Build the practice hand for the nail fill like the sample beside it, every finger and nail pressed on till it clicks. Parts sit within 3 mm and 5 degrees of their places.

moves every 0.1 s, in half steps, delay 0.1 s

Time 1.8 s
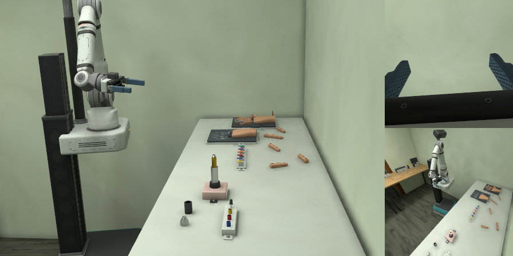C514 R448561670595509469532492594110e391482746

hold
B500500498
B500500492
B500500483
B500500471
B500500460
R498500498 B500500449
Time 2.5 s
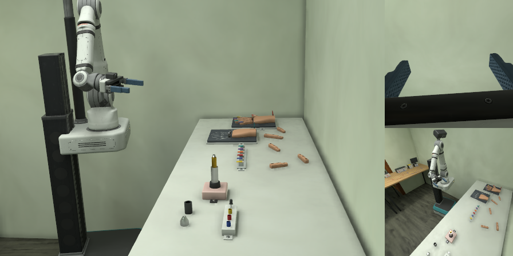C514 R445560668594509466535492593110e390482745

B500501438
B500501427
B500501419
B500501410
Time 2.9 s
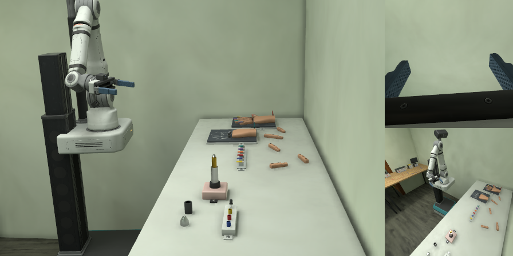C514 R433560660589509455546492588110e388482743

R498500499 B500502402
B500502395
B500503391
R500500500500502500500 B501503384
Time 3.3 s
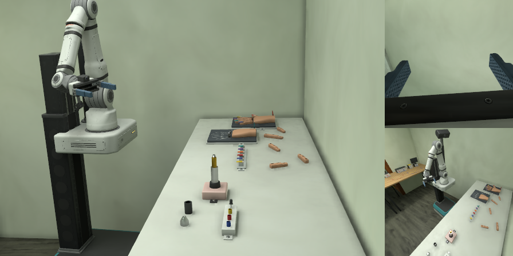C514 R413560650578509439562492578110e385482740

B501504379
B500506377
B500505376
B501505373
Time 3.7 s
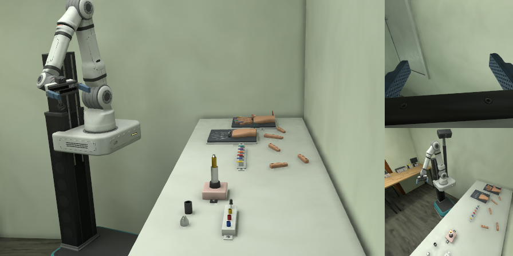C514 R385560644560509421580492560110e380482737

B499510379
B500508383
B502507384
B498512392
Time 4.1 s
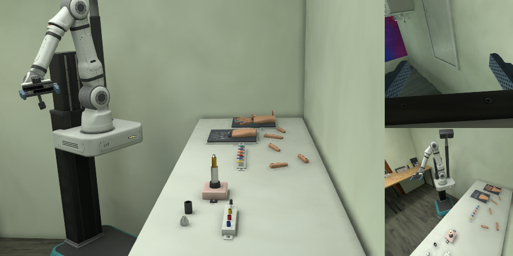C514 R354560643538509408593492537110e374482736

R503494514 B497512400
B499507409
B498511417
B498513426
